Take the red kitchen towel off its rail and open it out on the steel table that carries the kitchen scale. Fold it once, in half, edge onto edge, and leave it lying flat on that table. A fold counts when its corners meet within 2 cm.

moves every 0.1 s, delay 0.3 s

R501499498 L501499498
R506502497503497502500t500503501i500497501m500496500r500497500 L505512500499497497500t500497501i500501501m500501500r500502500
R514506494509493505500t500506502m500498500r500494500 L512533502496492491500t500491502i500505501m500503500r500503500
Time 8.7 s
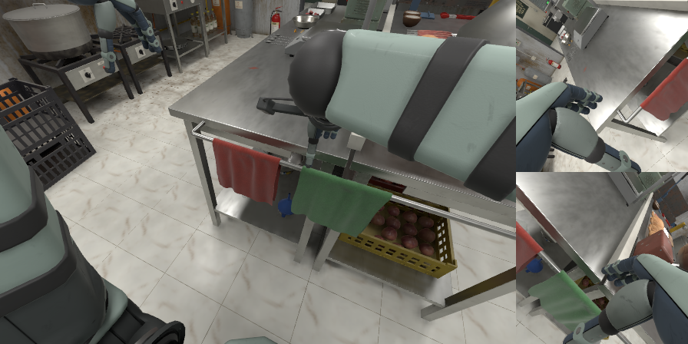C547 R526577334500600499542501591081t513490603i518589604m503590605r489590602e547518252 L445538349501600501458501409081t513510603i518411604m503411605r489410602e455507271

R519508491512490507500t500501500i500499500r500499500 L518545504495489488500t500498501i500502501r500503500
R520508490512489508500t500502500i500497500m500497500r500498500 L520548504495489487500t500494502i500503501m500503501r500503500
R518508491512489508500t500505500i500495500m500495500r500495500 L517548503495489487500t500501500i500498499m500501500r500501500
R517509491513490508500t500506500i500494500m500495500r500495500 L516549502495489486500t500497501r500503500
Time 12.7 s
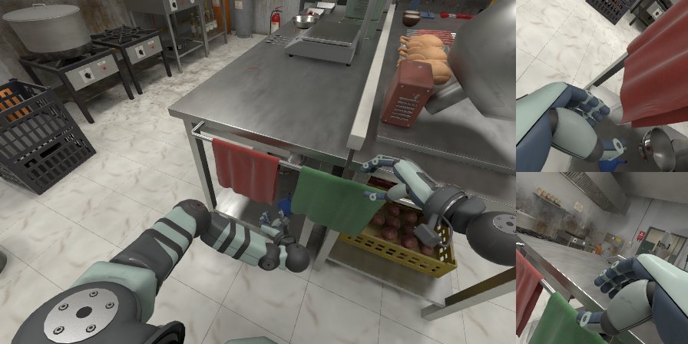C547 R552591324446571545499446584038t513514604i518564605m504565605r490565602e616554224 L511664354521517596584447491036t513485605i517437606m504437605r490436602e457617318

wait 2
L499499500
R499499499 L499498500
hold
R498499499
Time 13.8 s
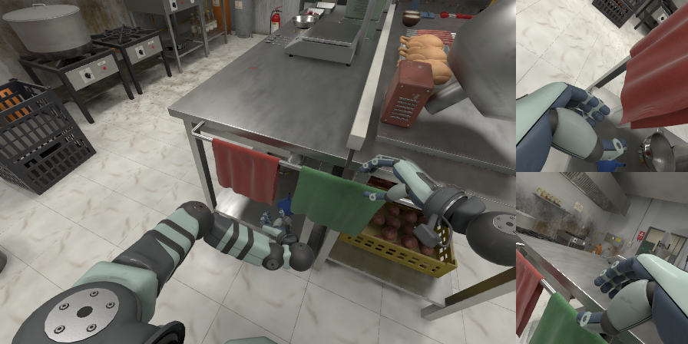C547 R552591324446571545499446584038t513514604i518564605m504565605r490565602e616554224 L511664354518517597584446493036t513485605i517437606m504437605r490436602e459618318

L496502517500496506500
L496502516500496506500i501502500r500501500
L495501513500496505500t500499500i501501500m500501500
L494501511500497504500t500498500i500502500m500502500r500502500
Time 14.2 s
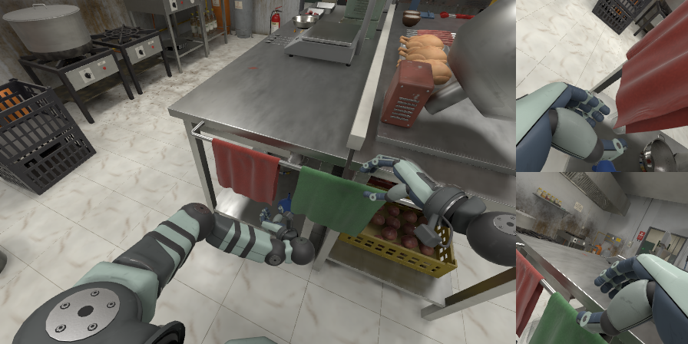C547 R552591324446571545499446584038t513514604i518564605m504565605r490565602e616554224 L510664359514518597587450497036t513485605i517437606m504437605r490436602e459619317

L494500510500498503500t500497500i500503500m500501500r500502500
L494500508500498502500t500490498i500507498m500503499
Lt500498500i500502500m500501500
Lt500501500i500498500
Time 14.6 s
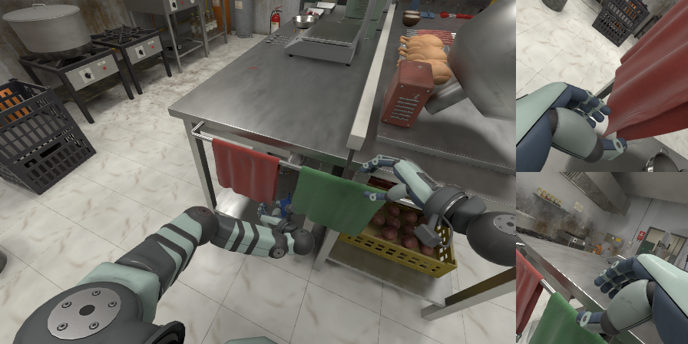C547 R552591324446571545499446584038t513514604i518564605m504565605r490565602e616554224 L507665366507519598591458502032t513483605i518439606m504438605r490438602e461621316

Lt500503501i500498501
Lt500498500i500503500m500503500r500504500
L499499500t500496500i500505500m500505500r500505500
Lt500495500i500506500m500505500r500505500
Lt500496500i500506500m500505500r500505500
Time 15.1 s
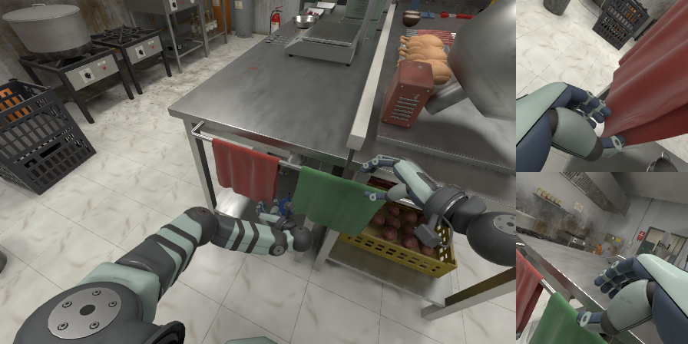C547 R552591324446571545499446584038t513514604i518564605m504565605r490565602e616554224 L506665367505519598591458503029t513481604i518440605m504439605r490439602e461621316

Lt500497500i500506500m500505500r500505500
Lt500497500i500506500m500505500r500505500
Lt500496500i500506500m500505500r500505500
Lt500496500i500506500m500505500r500505500
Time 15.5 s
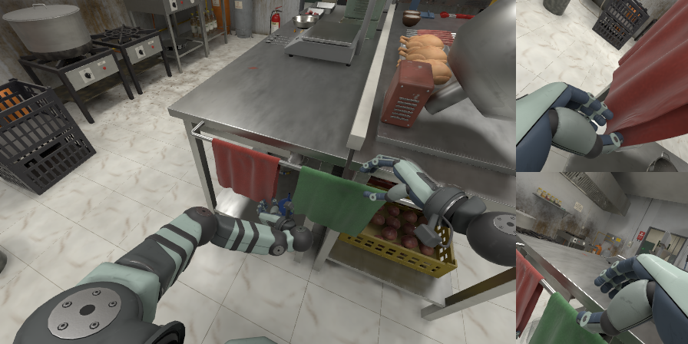C547 R552591324446571545499446584038t513514604i518564605m504565605r490565602e616554224 L506665367506519598591458503017t513476604i518448606m504445605r490445602e461621316

Lt500496500i500507499m500505500r500505500
Lt500496500i500507499m500505500r500505500
Lt500496500i500506499m500505500r500505500
Lt499495500m500505500r500505500
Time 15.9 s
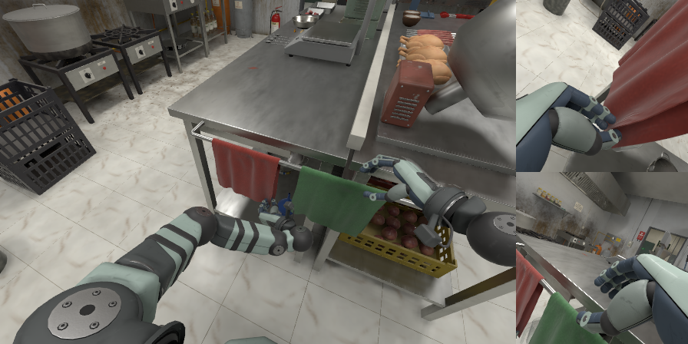C547 R552591324446571545499446584038t513514604i518564605m504565605r490565602e616554224 L506665367505519598591458503006t513472604i518455606m504452605r490451602e461621316

Lt500494500m500505500r500505500
Lt500493499m500505499r500505500
Lt501494499i499503499m500501499
Lt501487496i499507497m500503498
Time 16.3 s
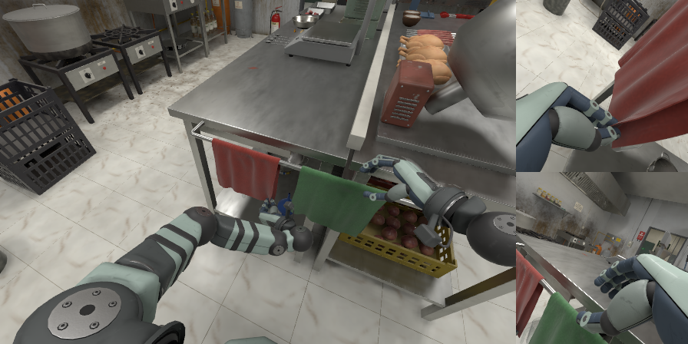C547 R552591324446571545499446584038t513514604i518564605m504565605r490565602e616554224 L506665367505519598591458503000t512470605i518460605m504458606r490458602e461621316

Lt502480492i498511495m500505497
Lt503476490i498514494m500507497
hold
hold
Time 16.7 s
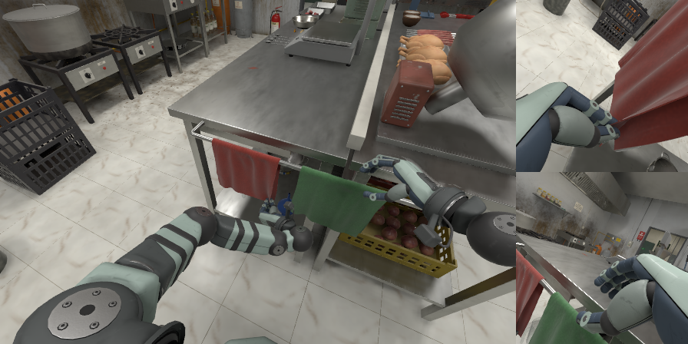C547 R552591324446571545499446584038t513514604i518564605m504565605r490565602e616554224 L506665367505519598591458503000t512468606i518459605m504459605r490461602e461621316

hold
hold
hold
hold
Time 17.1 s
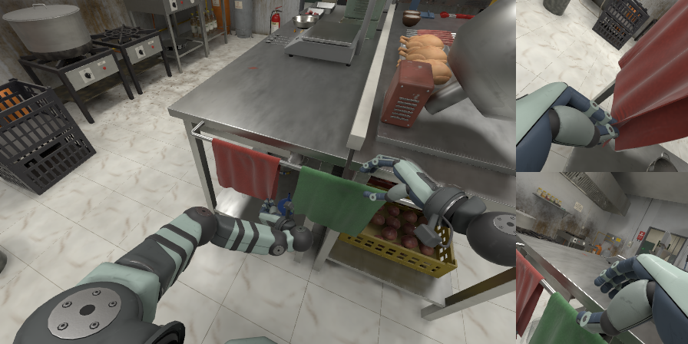C547 R552591324446571545499446584038t513514604i518564605m504565605r490565602e616554224 L506665367505519598591458503000t512467605i517459605m502461605r490462602e461621316

hold
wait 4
L496498496500508500500
L493497493500516500500
L491496492499518500500
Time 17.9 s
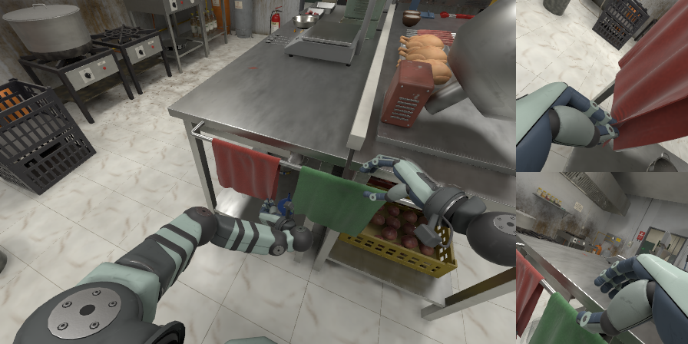C547 R552591324446571545499446584038t513514604i518564605m504565605r490565602e616554224 L506665367505519598591458503000t512467605i517459605m502461605r490462602e461621316

L491495491499518500500
L491495491499518500500
L491494491498518500500
L492494492498518500500
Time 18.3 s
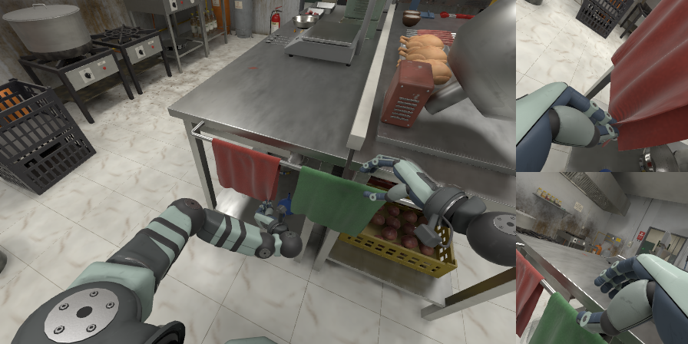C547 R552591324446571545499446584038t513514604i518564605m504565605r490565602e616554224 L505664364524519595590458486000t512467605i517459605m502461605r490462602e452616320

L492493492498518499500
L492492491498518499500
L492492491498518500500
L492491491497518500500
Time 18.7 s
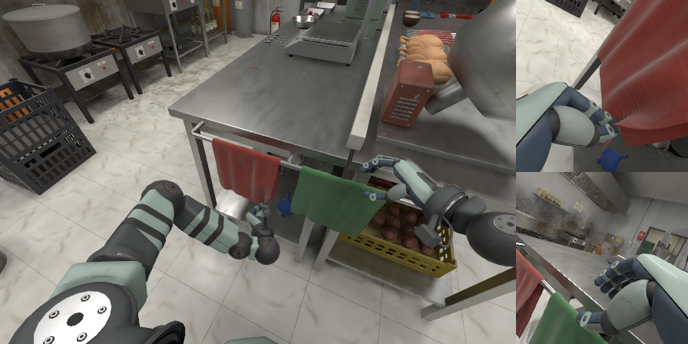C547 R552591324446571545499446584038t513514604i518564605m504565605r490565602e616554224 L502662360549521584583458462000t512467605i517459605m502461605r490462602e442605324

L492490491497518501500
L491489490497518501500
L490488491496518501500e548455498
L490486492496517502500e541467495
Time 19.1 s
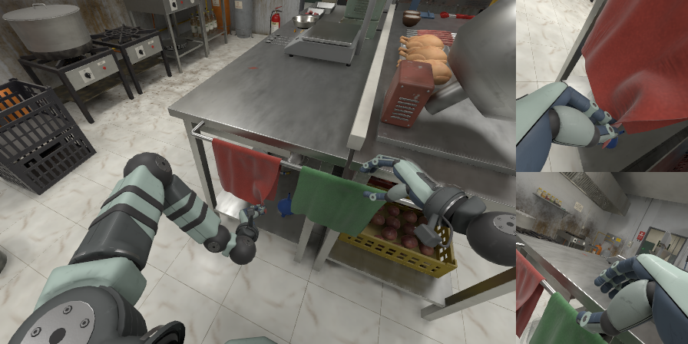C547 R552591324446572545499446584038t513514604i518564605m504565605r490565602e616554224 L500658355573524564566455440000t512467605i517459605m502461605r490462602e443581329

L489484492496517502500
L489481491496517502500
L490478491495517502500
L491476490495517503500
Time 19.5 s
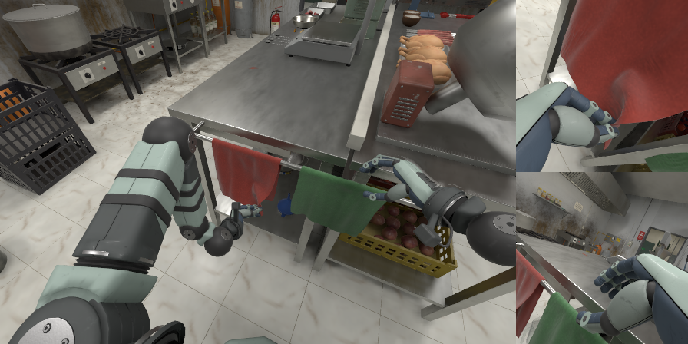C547 R552591324446571545499446584038t513514604i518564605m504565605r490565602e616554224 L496652351587529539549453427000t512467605i517459605m502461605r490462602e460565328

L492474489494517504500
L492471489494517505500
L491466489494516506500e509457476
L491462488493515507500e515455469
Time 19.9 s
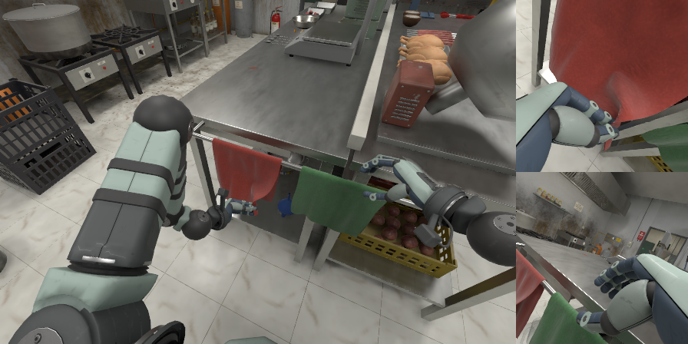C547 R552591324446572545499446584038t513514604i518564605m504565605r490565602e616554224 L493643346593535513531449420000t512467605i517459605m502461605r490462602e458550323

L491459487494515509500e516456463
L490454487495515511500e518457457
L490452487495514511500e518462454
L490450488495512512500
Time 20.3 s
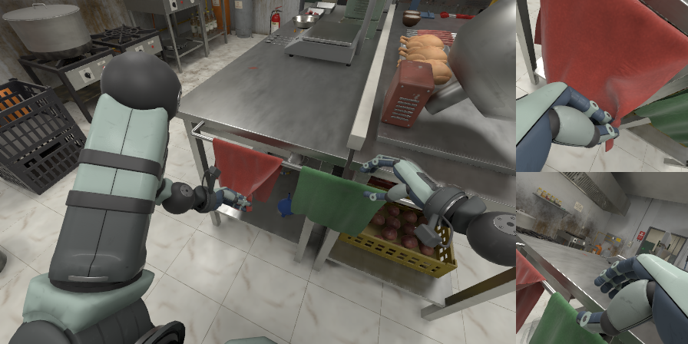C547 R552591324446572545499447585038t513514604i518564605m504565605r490565602e616554224 L489628340589544487517443419000t512467605i517459605m502461605r490462602e463530310

L491449488496512513500
L491449487497512513500
L490449488498511513500
L490450489498511513500
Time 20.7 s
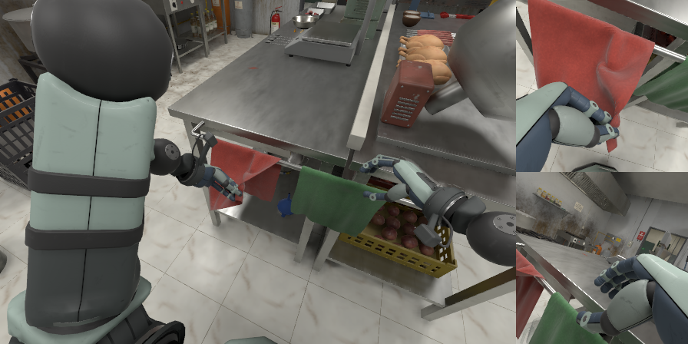C547 R552591324446571545499447584038t513514604i518564605m504565605r490565602e616554224 L484607335575558468512440421000t512467605i517459605m502461605r490462602e471515288

L491453489498510513500e504494473
L491457490499509512500e501496479
L492459491500509511500e496495484
L493462491500509510500e494496489
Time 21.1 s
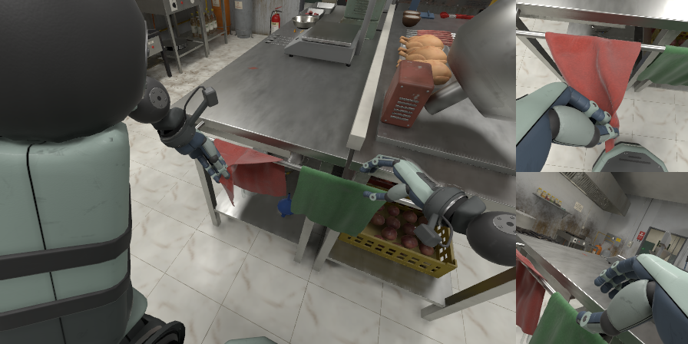C547 R552591324446571545499446584038t513514604i518564605m504565605r490565602e616554224 L479585329555570455511441420000t512467605i517459605m502461605r490462602e473510271

L493467492500508508500e495498496
L495480495500505505500e497499501
L498494499
hold
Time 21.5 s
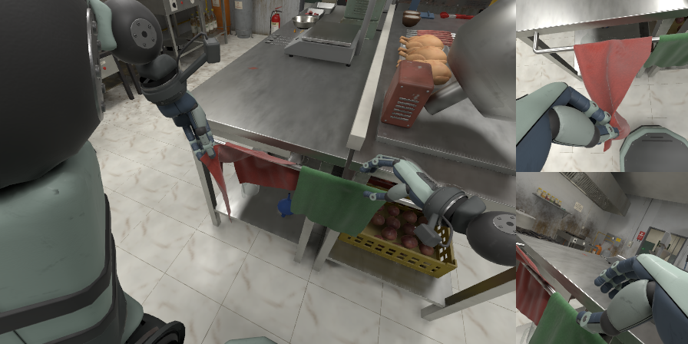C547 R552591324446571545499446584038t513514604i518564605m504565605r490565602e616554224 L476569326538578450511442419000t512467605i517459605m502460605r490462602e472509266

hold
hold
hold
L499500498
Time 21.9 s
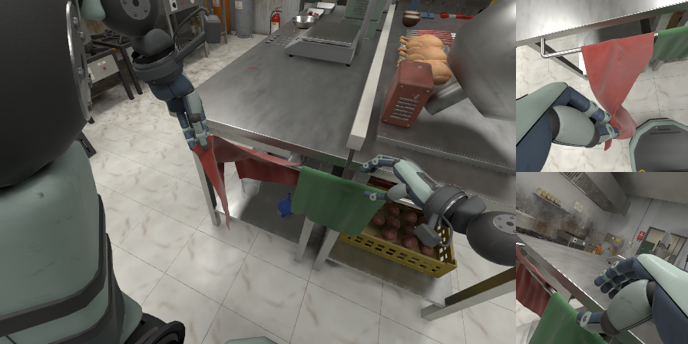C547 R552591324446571545499447584038t513514604i518564605m504565605r490565602e616554224 L475564325532579448510443419000t512467605i517459605m502460605r490462602e472508265

L499501498
hold
hold
hold
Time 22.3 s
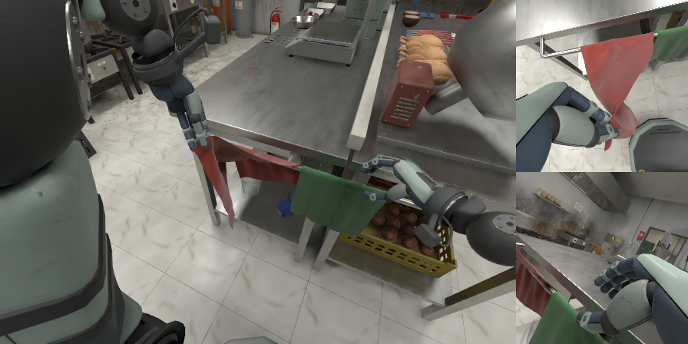C547 R552591324446571545499446584038t513514604i518564605m504565605r490565602e616554224 L475564324532579448510443419000t512467605i517459605m502460605r490462602e472508265

hold
hold
hold
hold
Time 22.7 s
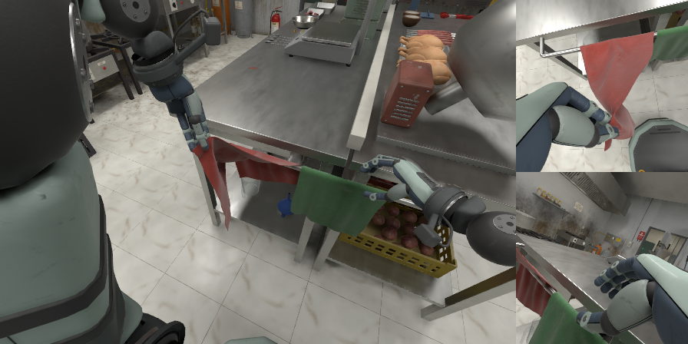C547 R552591324446571545499446584038t513514604i518564605m504565605r490565602e616554224 L475565324532579448510443419000t512467605i517459605m502460605r490462602e472509265

hold
hold
hold
hold
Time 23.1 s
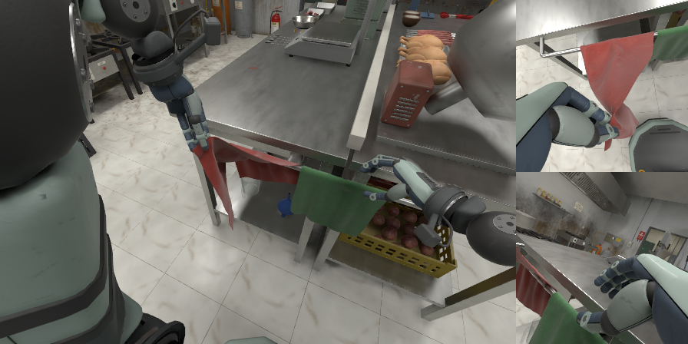C547 R552591324446571545499446584038t513514604i518564605m504565605r490565602e616554224 L475565324532579448510443419000t512467605i517459605m502460605r490462602e472509265

hold
R488505507502498501500
R477510516504497502500
R473512519504497503500
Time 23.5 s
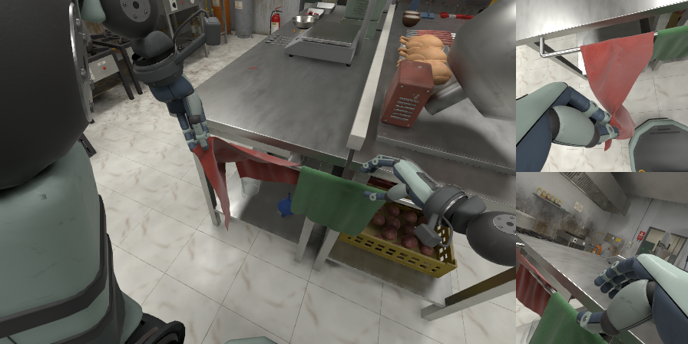C547 R552591324446571545499446584038t513514604i518564605m504565605r490565602e616554224 L475565324532579448510443419000t512467605i517459605m502460605r490462602e472509265

R473512519504496503500 L498500500
R473512518505496503500
R474512517505497502500e490518532
R474512517505497502500
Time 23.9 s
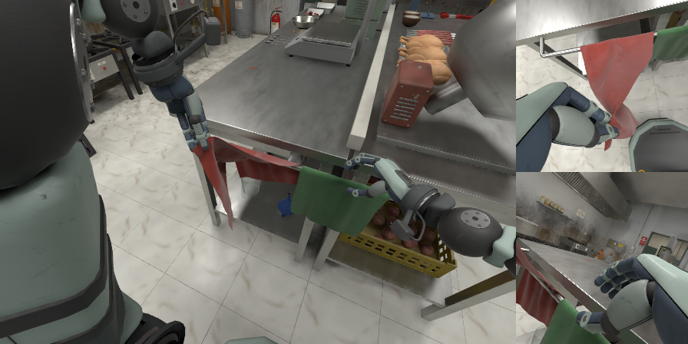C547 R544594330443568546498443582038t513514604i518564605m504565605r490565602e614556234 L475565324532579448510443419000t512467605i517459605m502460605r490462602e472509265

R474512518504496503500
R474512518504496503500
R476511516504497502500
R485506509503498501500
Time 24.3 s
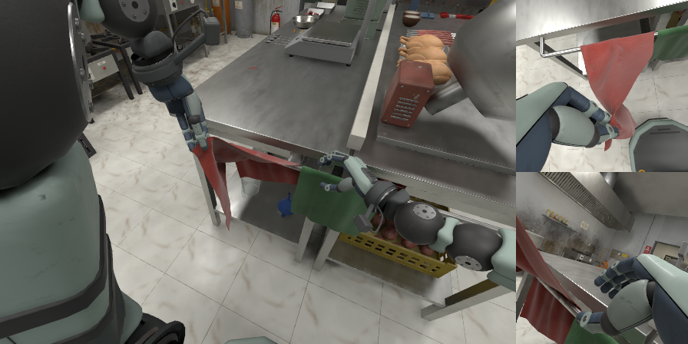C547 R531600339437562547496437577038t513514604i518564605m504565605r490565602e607564252 L475565324532579448510443419000t512467605i517459605m502460605r490462602e472508265

hold
hold
R500499498
hold
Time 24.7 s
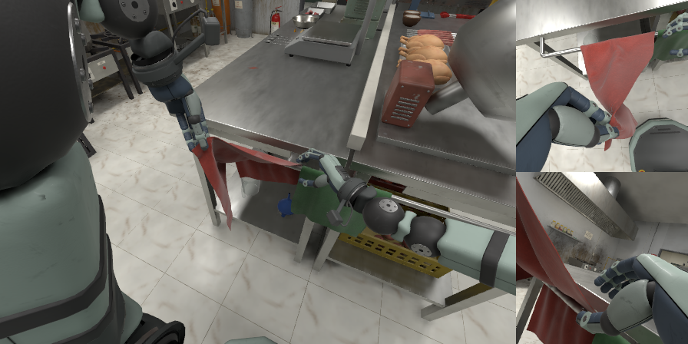C547 R523604345433558547494433574038t513514604i518564605m504565605r490565602e603569259 L475565324532579448510443419000t512467605i517459605m502460605r490462602e472508265

hold
hold
R494500503t500502500i500499500m500499500r500499500
R488500507r500498500
R486500508t500501500
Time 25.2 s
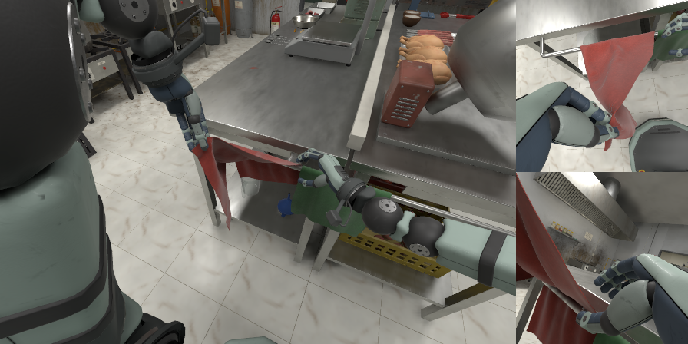C547 R523604345433558547494433574038t513514604i518564605m504565605r490565602e603569259 L475565324532579448510443419000t512467605i517459605m502460605r490462602e472508265

R486499508t500502500i500499500m500499500r500498500
R487499507t500501500m500499500
R487500507t500502500i500499500r500498500
R486500507i500499500
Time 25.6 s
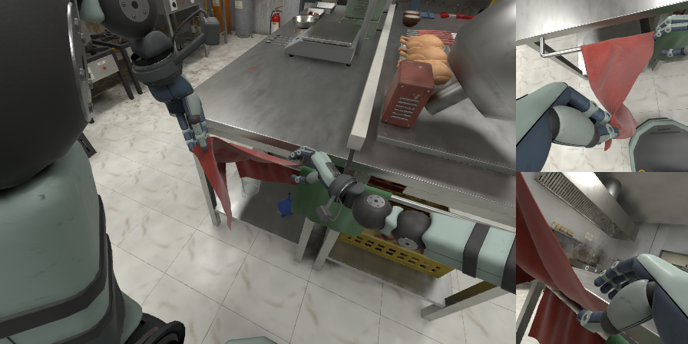C547 R517604349433558547494433574035t513516604i517563605m504564605r490563602e599569264 L475565324532579448510443419000t512467605i517459605m502460605r490462602e472508265

R487499507i500498500m500498500
R493499504t500502500i500499500m500499500
R498499500t500501500m500499500
R500499499t500502500i500499500
